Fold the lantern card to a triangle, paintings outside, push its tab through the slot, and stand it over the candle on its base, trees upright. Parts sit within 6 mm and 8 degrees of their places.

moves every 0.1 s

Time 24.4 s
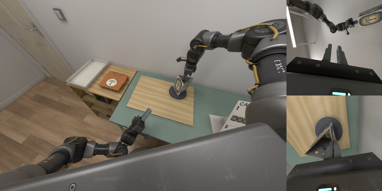C555 R580634386500600500531500595001e604539335 L511624314559445559493569572018e417632263

R499508500
R500506500
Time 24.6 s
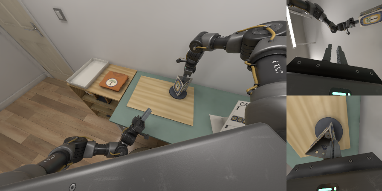C555 R580636386500600500531500595001e604540335 L511624314559445559493569572018e417632263

R500504500
R500502500
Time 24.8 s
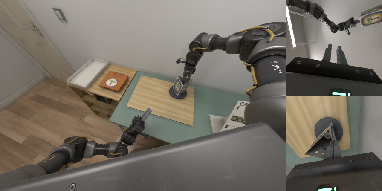C555 R580637386500600500531500595001e604541335 L511624314559445559493569572018e417632263

hold
hold
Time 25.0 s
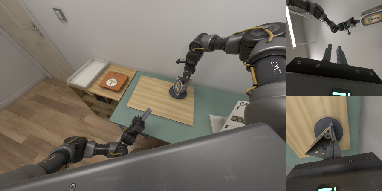C555 R580637386500600500531500595001e604541336 L511624314559445559493569572018e417632263

R500500499500500500521
hold
